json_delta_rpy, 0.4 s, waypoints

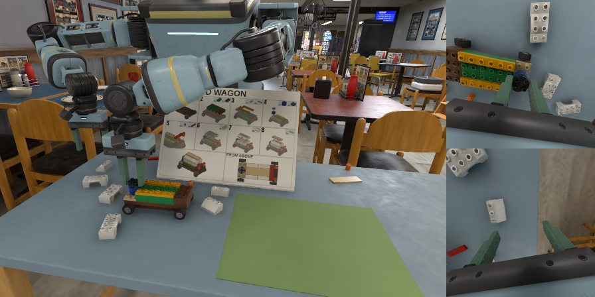R 336 -294 63, -1 0 -100, 31 -95 -1, 81. L 495 -14 73, 0 0 -100, 19 -98 0, 31. Base. Camera 982 383 401, -88 -29 -37, -32 95 2

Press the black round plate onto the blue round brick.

{"right": {"position": {"x": 0.1, "y": 0.0, "z": 0.0}}, "left": {"position": {"x": -1.1, "y": 0.0, "z": -9.8}, "rotation": {"roll": 0.1, "pitch": 0.0, "yaw": 0.1}, "grip": 0.18}, "base": {"forward": 0.1, "left": 0.0, "turn_left": 0.0}}
